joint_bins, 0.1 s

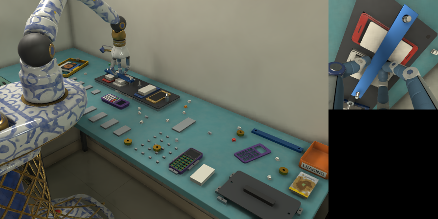R joints -37 55 -32 91 39 44 -11, 561 139 851, 2 1 -100, 100 -1 2, 15, tips 0 -33 146, 6 3 146, -6 3 146. Torso joints 581. Base. Camera -449 -952 1516, 67 54 -51, 63 -77 2

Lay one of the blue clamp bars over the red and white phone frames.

128 128 128 128 128 128 128 30 128 127 128 129 129 128 127 129 128 128 128 128 128
